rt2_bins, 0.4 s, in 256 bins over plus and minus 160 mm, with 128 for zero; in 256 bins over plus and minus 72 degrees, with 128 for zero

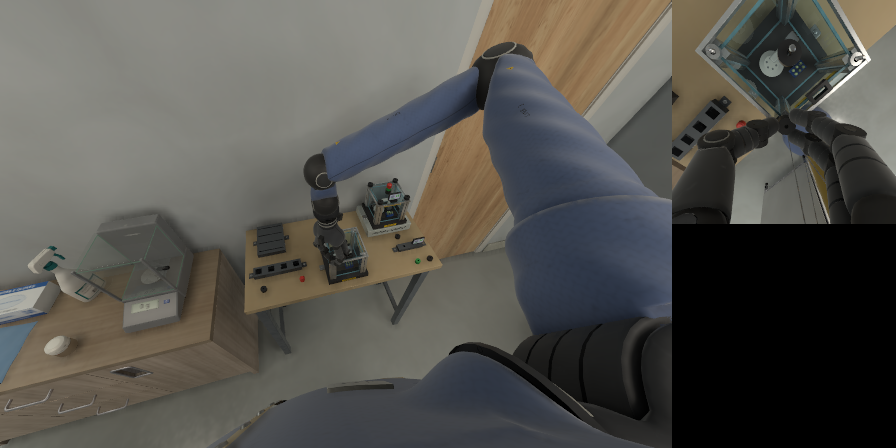R 583 -122 164, -4 -4 -100, -73 -69 6, 11, tips 0 -18 176, 15 16 178, -15 16 178. Base. Head -14 48. Camera 135 -25 858, 64 -16 -75, -25 -97 0

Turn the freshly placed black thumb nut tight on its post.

0 129 126 128 128 128 50 254 128 127 128 128 129 129 128 129 128 128 128 128 128 128
